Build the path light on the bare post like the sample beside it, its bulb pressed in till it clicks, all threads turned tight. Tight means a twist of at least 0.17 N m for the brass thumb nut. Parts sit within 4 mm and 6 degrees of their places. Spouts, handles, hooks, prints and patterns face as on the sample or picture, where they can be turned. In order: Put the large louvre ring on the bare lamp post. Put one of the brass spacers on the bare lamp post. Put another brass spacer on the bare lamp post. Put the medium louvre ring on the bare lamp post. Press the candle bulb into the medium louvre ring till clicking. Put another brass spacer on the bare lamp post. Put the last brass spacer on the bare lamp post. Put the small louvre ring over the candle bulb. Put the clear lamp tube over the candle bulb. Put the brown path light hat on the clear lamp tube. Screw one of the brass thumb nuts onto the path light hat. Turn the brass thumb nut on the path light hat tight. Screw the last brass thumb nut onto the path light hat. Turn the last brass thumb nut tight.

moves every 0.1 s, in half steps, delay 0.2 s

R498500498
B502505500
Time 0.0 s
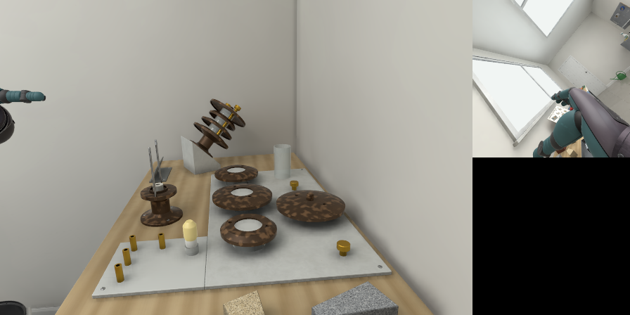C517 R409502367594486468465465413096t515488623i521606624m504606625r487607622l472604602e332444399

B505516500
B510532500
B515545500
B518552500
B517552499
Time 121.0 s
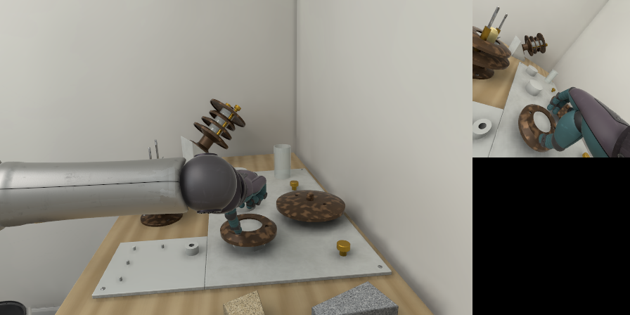C517 R496570391512590541526457587051t513506625i522573626m504573626r490540566l479539560e400528326

Rt499491499i500496500m500495500
Rt499490498i499495500m500494499
Rt499494499i499495500m500494499
Ri499495500m500494499
Ri500494499m500494499
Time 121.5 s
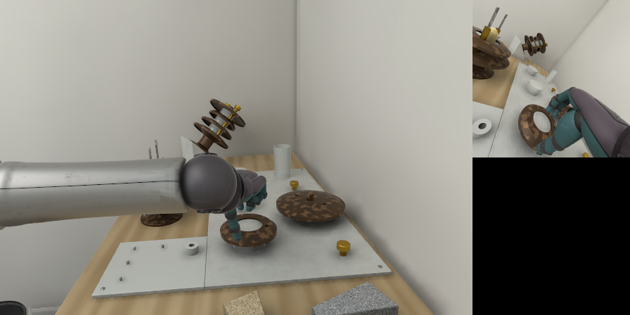C517 R496570391512590541526457587056t511494624i522566627m504564626r490540566l479539560e400528326

Ri500493499m500494499
Ri500493499m501494499
Ri499493498m501494498
R498500500i499493498m501493498
R502510502i499493498m500495498
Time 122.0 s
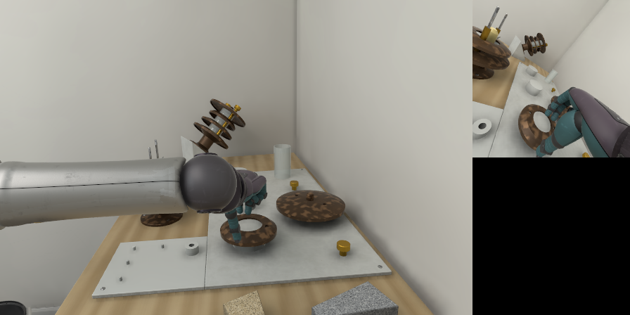C517 R496570391512590541526457587047t511493624i522556625m504555624r490540566l479539560e400528326

R504522504
R502532504
R500534502
R498530498
R498524496
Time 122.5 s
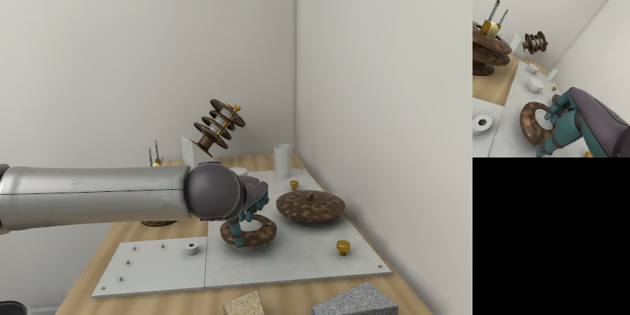C517 R497574391512590541526457587041t511493624i521550623m504550622r490540566l479539560e401531327

R498514496
hold
hold
hold
Rt501500500
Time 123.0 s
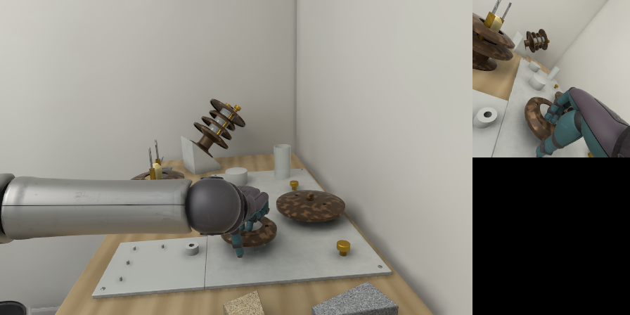C517 R497578391512590541526457587041t511494624i521550623m504550622r490540566l479539560e401532328

Rt502511502i501501500
Rt502516502i501502500
Rt502516502
Rt502516501i499500500
Rt503521500i499496499m500498499
Rt503521499i499494498m500496498
Ri499493497m501493496
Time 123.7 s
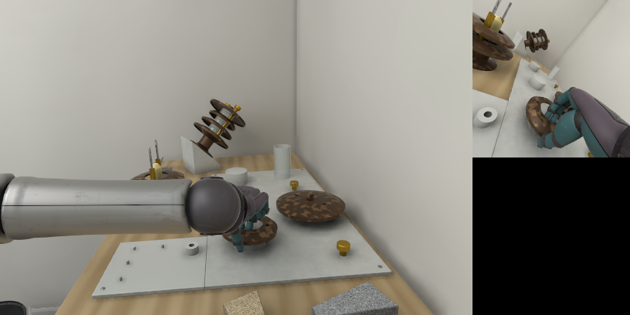C517 R497578391512590541526457587030t514508627i521554624m504553623r490540566l479539560e401532328

hold
hold
R498486498i500492497
R496470500
R488450505500506500500e487484475
